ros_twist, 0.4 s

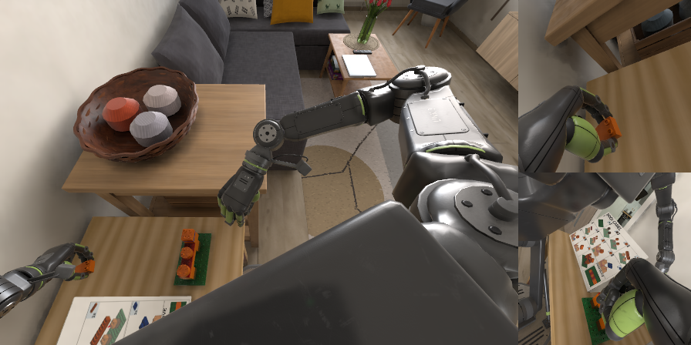R 255 -61 927, -21 25 -94, -48 82 33, 0, tips 21 44 80, 17 48 125, 6 43 74, -10 40 67, -22 39 60. L 374 374 792, -11 0 -99, -99 10 11, 26, tips 15 -24 124, 23 -65 125, 6 -65 125, -10 -42 56, -22 -42 51. Base. Head -26 58. Camera 84 -29 1424, 48 -23 -85, -44 -90 0

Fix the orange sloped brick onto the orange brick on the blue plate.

right_twist: {linear: {x: 0.000, y: 0.000, z: 0.000}, angular: {x: 0.00, y: 0.00, z: 0.00}}
right_gripper: {position: 0.000}
right_thumb: {thumb_x: 0.000, thumb_y: 0.000, thumb_z: 0.000}
right_index: {index_x: 0.000, index_y: 0.000, index_z: 0.000}
right_middle: {middle_x: 0.000, middle_y: 0.000, middle_z: 0.000}
right_ring: {ring_x: 0.000, ring_y: 0.000, ring_z: 0.000}
right_little: {little_x: 0.000, little_y: 0.000, little_z: 0.000}
left_twist: {linear: {x: 0.029, y: -0.110, z: 0.041}, angular: {x: 0.01, y: 0.05, z: -0.72}}
left_gripper: {position: 0.012}
left_thumb: {thumb_x: 0.000, thumb_y: 0.000, thumb_z: 0.000}
left_index: {index_x: 0.000, index_y: 0.000, index_z: 0.000}
left_middle: {middle_x: 0.000, middle_y: 0.000, middle_z: 0.000}
left_ring: {ring_x: 0.000, ring_y: 0.000, ring_z: 0.000}
left_little: {little_x: 0.000, little_y: 0.000, little_z: 0.000}
cmd_vel: {linear: {x: 0.000, y: 0.000}, angular: {z: 0.000}}
head: {pan: 0.00, tilt: 0.00}
